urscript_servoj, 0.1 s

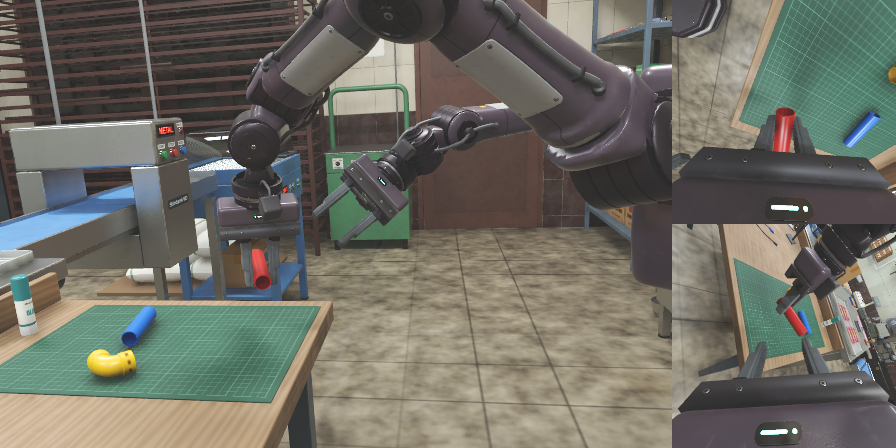R joints 97 0 -97 76 -23 11 -144, 505 311 140, 9 87 -49, 57 36 74, 50. L joints -16 128 3 99 -52 31 99, 494 450 90, 21 -5 -98, 37 93 3, 24. Torso joints 567. Camera -213 796 340, 80 -55 -22, -58 -81 -6
servoj([1.6959, -0.0029, -1.6912, 1.3189, -0.4048, 0.1993, -2.5202]) # right
rq_move(139) # right
servoj([-0.2821, 2.2425, 0.0563, 1.7304, -0.9135, 0.5342, 1.7197]) # left
rq_move(199) # left
set_torso([0.567])

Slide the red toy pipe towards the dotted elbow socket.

servoj([-0.2567, 2.2465, 0.0350, 1.7535, -0.8822, 0.5453, 1.5847]) # left
rq_move(253) # left
